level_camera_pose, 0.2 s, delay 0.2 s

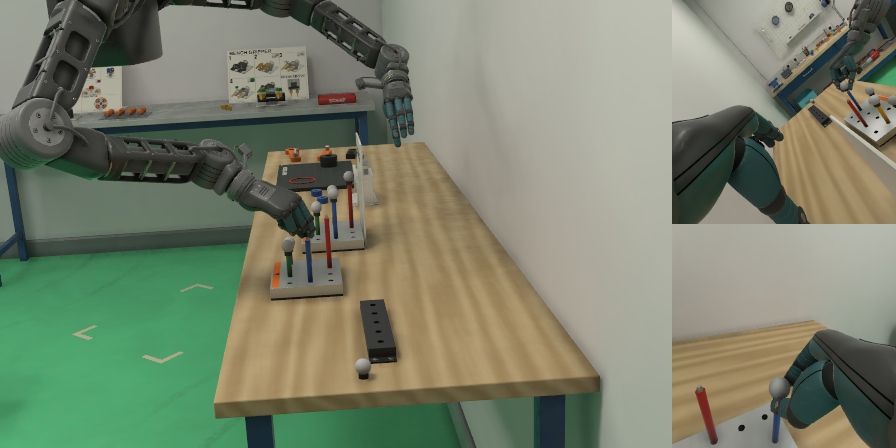R -87 460 1617, 44 85 28, 72 -15 -68, 1, tips 17 36 123, 16 59 124, 7 45 63, -10 44 56. L 119 342 1937, 8 93 -35, 3 34 94, 96, tips 15 12 123, 21 -106 124, 4 -106 125, -13 -107 122. Camera 585, -2 27 96, 100 6 0
R478615654544585528572485432001t500500500i500500500m500500500r500500500 L530586734508593465503534594096t500500500i500500500m500500500r500500500

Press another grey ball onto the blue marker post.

R478616654544585528572485432000t503530485i506471484
